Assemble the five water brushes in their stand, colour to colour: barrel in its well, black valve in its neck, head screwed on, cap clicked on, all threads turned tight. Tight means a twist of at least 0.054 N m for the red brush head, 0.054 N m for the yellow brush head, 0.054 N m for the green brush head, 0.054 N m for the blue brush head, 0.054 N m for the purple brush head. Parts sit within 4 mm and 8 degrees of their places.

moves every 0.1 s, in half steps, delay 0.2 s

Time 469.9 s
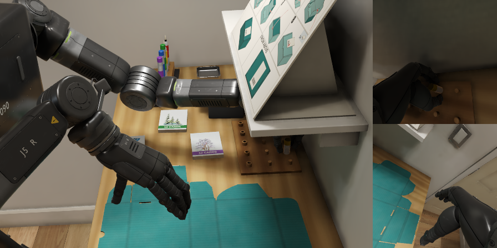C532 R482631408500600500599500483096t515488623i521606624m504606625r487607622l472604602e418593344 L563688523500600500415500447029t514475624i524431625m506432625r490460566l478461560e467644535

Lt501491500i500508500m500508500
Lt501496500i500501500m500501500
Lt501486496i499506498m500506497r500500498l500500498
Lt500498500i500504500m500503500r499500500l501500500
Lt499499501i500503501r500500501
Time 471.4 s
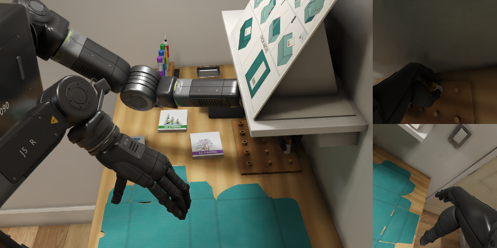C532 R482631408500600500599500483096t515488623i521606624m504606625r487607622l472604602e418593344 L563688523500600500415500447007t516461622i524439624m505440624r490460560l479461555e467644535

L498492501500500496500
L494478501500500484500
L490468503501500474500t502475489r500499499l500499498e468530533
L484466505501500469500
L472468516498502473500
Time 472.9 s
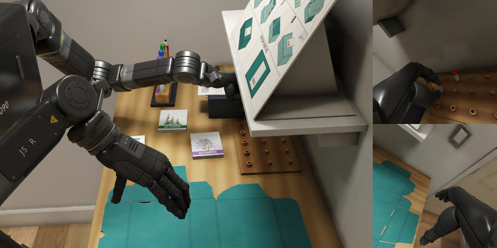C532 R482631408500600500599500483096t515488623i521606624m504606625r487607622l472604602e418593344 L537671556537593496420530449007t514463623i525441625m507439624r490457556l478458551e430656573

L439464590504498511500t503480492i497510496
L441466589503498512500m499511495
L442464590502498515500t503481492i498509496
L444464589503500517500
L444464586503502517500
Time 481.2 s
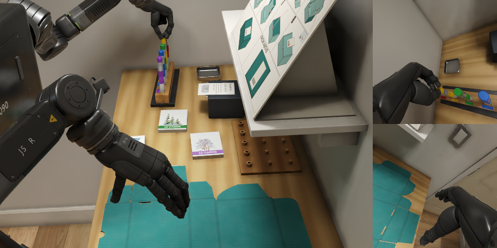C532 R481630409500600500599500483096t515488623i521606624m504606625r487607622l472604602e418593344 L477651640501600500415501447000t515460623i523445625m506446623r490460565l479461559e391634598

Lt502488495i498508497m500502499r500500497
Lt502489496m500502500r500500497l500500498
L498526504t502490496i498507498r500500497l500500498
Lm500501500l500500498
L497522502t502491497i498506498r500499498l500499498
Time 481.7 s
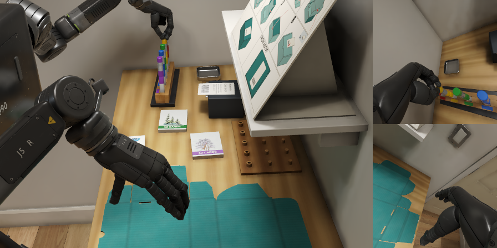C532 R481630408500600500599500483096t515488623i521606624m504606625r487607622l472604602e418593344 L477651640502600501415502448000t514456622i524444625m505449622r490460560l479461554e391635598

L498508501t502492497
L502492499t502493498m500500501l500499499
L514476489500500500500t502494498i499505499r499499499l500499499
L531466470503502494500i499504499e509490507
L552476446504504486500t501498499i500502499m501499500r500500502l500500502e509500499
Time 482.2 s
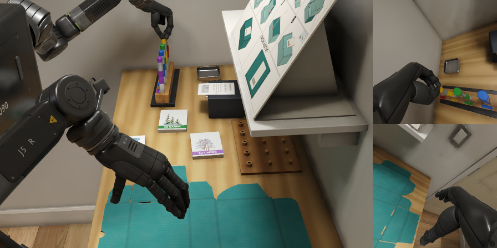C532 R482630409500600500599500483096t515488623i521606624m504606625r487607622l472604602e418593344 L478650640501600500415501447000t515456622i523445625m506448623r490459557l479459552e392634599

L567496428503506482500t500506501i500497500m501495501r500501506l500501503e511516491
L572514422501506478500t500509502i501495501m501494502l501502506e512526486
L576522420500504477500t500510502i501494501m500494502l500500504e514528485
L573524419500504477500m500496501r500500502l500500503
L571524420499502479500t500504500i500497500m500496500r500500502l500500502
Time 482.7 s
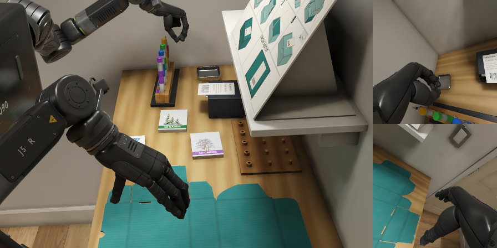C532 R481630408500600500599500483096t515488623i521606624m504606625r487607622l472604602e418593344 L495650623517598502414516451006t515463624i524442625m507442625r490460563l479461557e395637597

L570524419498502480500t500502500r500500502
L570524419497502479500t500503500i500497500m500497500r500500502
L567526421496502481500l501500501
L567528421497502483500t500503500i500497500m500498500
L570528419497502483500
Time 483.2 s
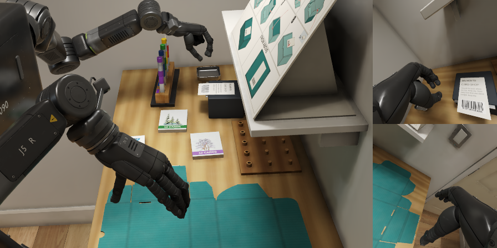C532 R482630409500600500599500483096t515488623i521606624m504606625r487607622l472604602e418593344 L512656604533594500417529452015t515468624i524438625m507438625r490460565l478461559e401644593

L570528422496502486500t500503500i500498500m500498500
L570528422497502488500
L569528420498502489500t500503500i500498500m500497500
L569528420498500492500i500498500
L569526420t500503500i500497500m500497500
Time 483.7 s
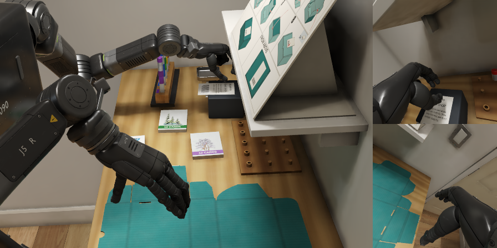C532 R482630408500600500599500483096t515488623i521606624m504606625r487607622l472604602e418593344 L531663583545589497421538453022t515472624i524435625m507435625r490460566l479461560e414654582

L568526418500498500500
L568526418500496504500i500498500
L567524421501494509500m500499500
L563520426503494512500
L556518437504494514500
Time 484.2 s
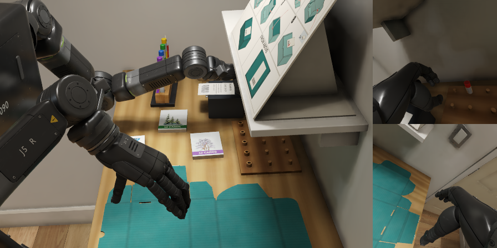C532 R482630408500600500599500483096t515488623i521606624m504606625r487607622l472604602e418593344 L549671562545589497421538451028t515475624i524432625m507432625r490460566l479461560e431661564

L548516451503494512500
L539516468501496509500
L527514482501498506500
L514508492
hold
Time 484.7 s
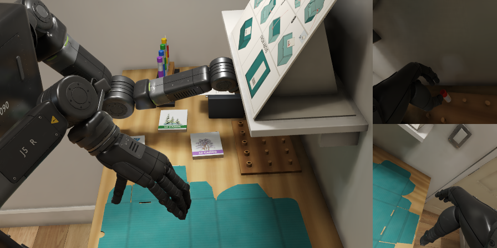C532 R482631408500600500599500483096t515488623i521606624m504606625r487607622l472604602e418593344 L562676549535594501420530448029t515475624i524431625m507431625r490460566l479461560e449658549

hold
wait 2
L497498502
L496498505
L496498505
hold
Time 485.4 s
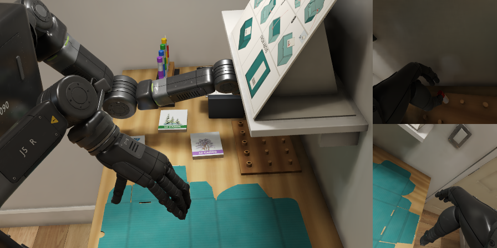C532 R482631408500600500599500483096t515488623i521606624m504606625r487607622l472604602e418593344 L563677548534594501420530448029t515475624i524431625m507431625r490460566l479461560e450657547

hold
L500512500498498513500
L502526499497498527500
L505534497499500533500
L504534500499500533500
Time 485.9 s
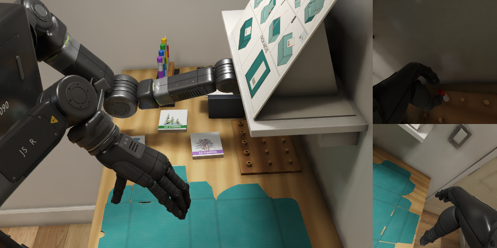C532 R482631408500600500599500483096t515488623i521606624m504606625r487607622l472604602e418593344 L563679549529596501419525447029t515475624i524431625m507431625r490460566l479461560e451657547

L504532500498500532500
L503528501498500529500
L500516500500500519500
L498504501
hold
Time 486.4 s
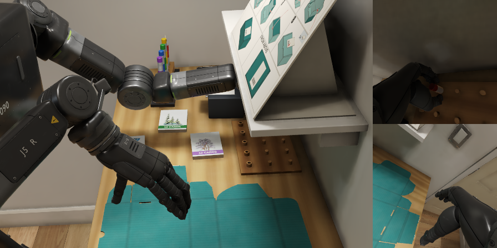C532 R482631408500600500599500483096t515488623i521606624m504606625r487607622l472604602e418593344 L563688548500600500415500447029t515475624i524431625m507431625r490460566l479461560e463647543

Lt500498500i500502500m500503500
Lt500493500i500508500m500508500
Lt500498500i500502500m500501500
Lt501487497i499506499m499506498r500500498l500500499
Lt500498500i500503500m500504500r500500501l500501500
Lt500498501r500500501
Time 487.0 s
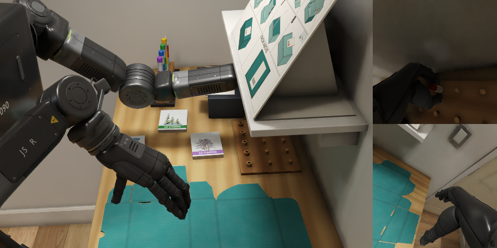C532 R482631408500600500599500483096t515488623i521606624m504606625r487607622l472604602e418593344 L563688548500600500415500447019t515471624i524436625m507436625r490460566l479461560e463647543

Lt499506502i500498501m500503501r500500501l500500501
Lt501492497i499504498m500503498r500500499l500500499
Lt503475491i498513496m499511495r500500497l500500498
Lt504466485i497518493m499515492l501500497
Lt504470487i497517494r500500497
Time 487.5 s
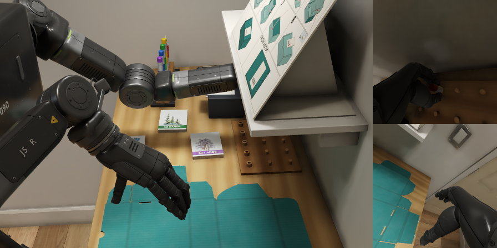C532 R482631408500600500599500483096t515488623i521606624m504606625r487607622l472604602e418593344 L563688548500600500415500447013t515468624i524438625m506441625r490460566l479461560e463647543

Lt503472487i497518493r500500497l501499497
Lt503474488r500500497
Lt503477490i497516494m500512494r500500497l500500498
Lt503481492i497513495m500509496r500500497l500500498
Lt503483494i497512496m500507497l500500498
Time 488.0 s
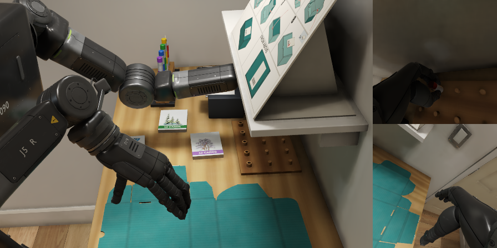C532 R482631408500600500599500483096t515488623i521606624m504606625r487607622l472604602e418593344 L563688548500600500415500447006t515463623i525439625m506443624r490460561l479460555e463647543

L497490499500500493500t502491497i498508497m499503498r500499497l500499498
L495478499500500484500t501493498i498507498m499503499l500499498
L491470501500500477500t501494498i498508498m500502499
L488466503502500471500t502493498r500499499l500499499e456534524
L476466510501502469500t502491497i498508497m500503499
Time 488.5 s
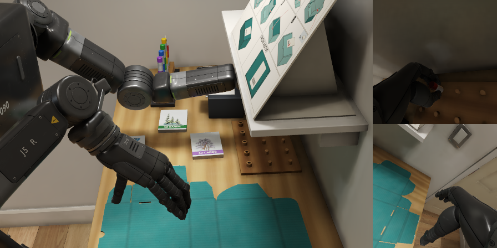C532 R482631408500600500599500483096t515488623i521606624m504606625r487607622l472604602e418593344 L563686548505600500415504447008t515464623i525439625m506443624r490460557l479460552e461649544

L458464523499502470500r499498499l500499499
L443460541499504470500t502489496i498508497
L432458554501504469500t502486495i498509497m500504498
L428458566501504469500t502484494i498511496m500505497r500499500
L428458571501504474500t502483494i497512496m500506497
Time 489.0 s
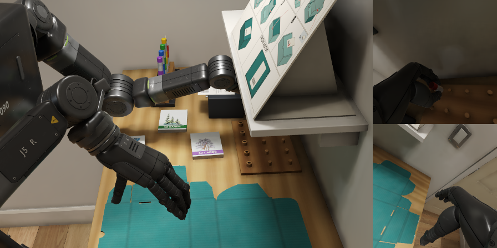C532 R482631408500600500599500483096t515488623i521606624m504606625r487607622l472604602e418593344 L556677553531595500419526448008t515465624i524440625m506443624r490458556l478458551e445659553

L430460574502502480500t503482494i497513496
L433462575503500489500m500507497
L434466576502498496500e432480566
L436466577503498501500t502484494i498513495m500506498e439470566
L437468579503498505500t502486495i498511496m500504498
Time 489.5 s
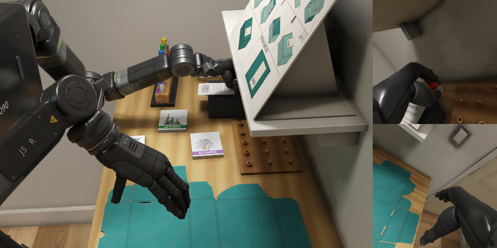C532 R482630408500600500599500483096t515488623i521606624m504606625r487607622l472604602e418593344 L538666571550587500425543451007t515464623i524439626m506444624r490457556l478458551e422662568

L437468579503496510500t502488496i498510496m500503499
L437470579503496512500t502489497
L438470581502496515500t502490497i498509497m500502499
L440470582501496518500
L441470584500496519500t502490497
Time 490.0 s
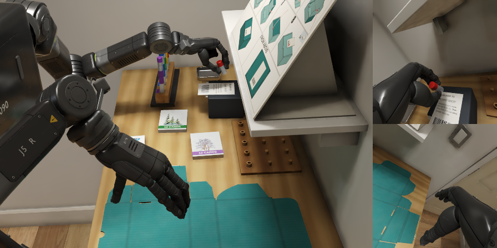C532 R482630408500600500599500483096t515488623i521606624m504606625r487607622l472604602e418593344 L520658594544590504424540450008t515465624i524440625m506444624r490457556l478458551e404651586

L442472583499496517500
L443474585499496517500
L443476587499496517500t502491497
L443476587497498518500
L444478586497498518500
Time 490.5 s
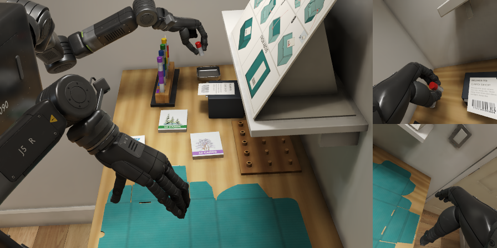C532 R481630409500600500599500483096t515488623i521606624m504606625r487607622l472604602e418593344 L504651616530595504420527447008t515465624i524440625m506443624r490457556l478458551e396641595

L446480585498498520500
L445482584498500520500t502488496i498509496
L446484581498500520500i498510496
L450490572498502520500t502487496m500503499
L454496560500502519500t502485495i497511496m500504498
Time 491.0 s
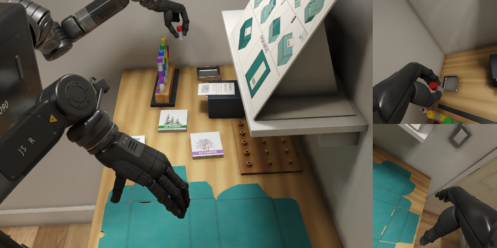C532 R481630409500600500599500483096t515488623i521606624m504606625r487607622l472604602e418593344 L488646639514599501417512446008t515465624i524440625m506444624r490457556l478458551e395632600

L464506545499502514500i497512496
L476516530499502510500t503484495
L487516517501502506500
hold
L500500500t502486495i498512496m500504499
